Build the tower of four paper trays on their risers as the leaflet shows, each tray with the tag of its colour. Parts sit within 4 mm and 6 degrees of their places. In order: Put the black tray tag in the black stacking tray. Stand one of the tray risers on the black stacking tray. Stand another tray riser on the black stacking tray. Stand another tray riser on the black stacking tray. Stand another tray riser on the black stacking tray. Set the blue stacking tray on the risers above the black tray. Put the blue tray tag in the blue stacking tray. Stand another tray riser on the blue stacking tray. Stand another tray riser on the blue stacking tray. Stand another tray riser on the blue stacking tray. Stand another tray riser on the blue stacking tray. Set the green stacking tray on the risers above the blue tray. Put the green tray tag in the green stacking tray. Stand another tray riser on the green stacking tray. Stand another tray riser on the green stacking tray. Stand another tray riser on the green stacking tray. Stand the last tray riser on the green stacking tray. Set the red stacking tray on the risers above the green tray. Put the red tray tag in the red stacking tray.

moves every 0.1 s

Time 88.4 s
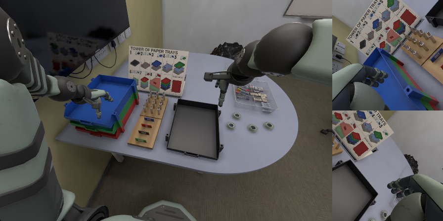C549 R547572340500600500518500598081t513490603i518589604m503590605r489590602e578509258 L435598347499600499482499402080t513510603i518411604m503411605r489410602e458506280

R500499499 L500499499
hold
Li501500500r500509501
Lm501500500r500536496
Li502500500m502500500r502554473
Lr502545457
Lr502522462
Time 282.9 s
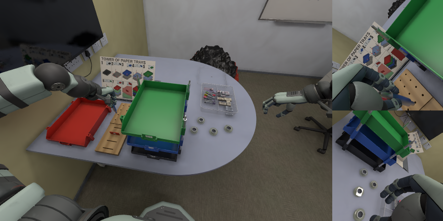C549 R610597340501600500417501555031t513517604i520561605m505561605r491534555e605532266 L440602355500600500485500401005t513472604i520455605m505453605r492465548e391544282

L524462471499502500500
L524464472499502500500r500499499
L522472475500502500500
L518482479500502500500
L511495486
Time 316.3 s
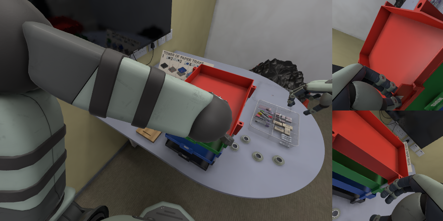C549 R606571324500600500451500587030t513518605i520561605m505561605r491534555e583507248 L524586323483597517455507411001t513470605i521457606m506455605r492463546e463509284

Lt500503500i499497501m500497500
L498497499t500506499i499492500m500494499r500501502
L495484501t500508500i500490500m500491500r500502505
L489472504t500510500i500489499m500489500r500502506
L474473512t500510500i499487500m500489501r500502506
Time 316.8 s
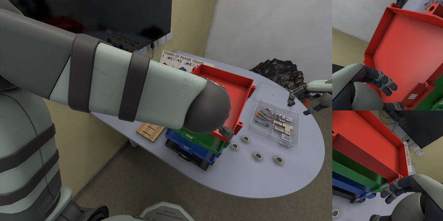C549 R606571324500600500451500587030t513518605i520561605m505561605r491534555e583507248 L521579325483597517455507411022t512479605i521445606m506444605r492466552e459507282

L458481521t500511499i499488499m500489500r500501504
L450486526t500511500i499488500m499489500r500500503
L449488527t500510500i500490500m499490500
L455489524t500506500e459509505
L463491519501500500500t500502500m500497500e467510504
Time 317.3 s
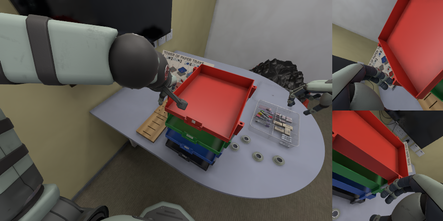C549 R606571324500600500451500587030t513518605i520561605m505561605r491534555e584507248 L500573337483597516455507411049t512492605i520430606m505430606r492466555e436509283

R500499498 L474494513
L483496508
L491498504
hold
hold
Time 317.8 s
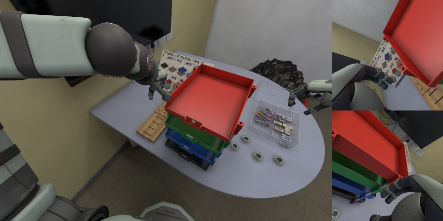C549 R606571324500600500451500587030t513518605i520561605m505561605r491534555e584507248 L492571341483597517454508411050t512492605i520430606m505429605r492466555e429511283

hold
hold
hold
hold
hold
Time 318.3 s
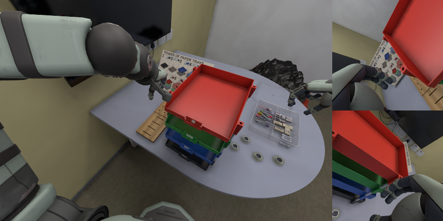C549 R606571324500600500451500587030t513518605i520561605m505561605r491534555e584507248 L492571341483597517455508411050t512492605i520430606m505429605r492466555e429511283

hold
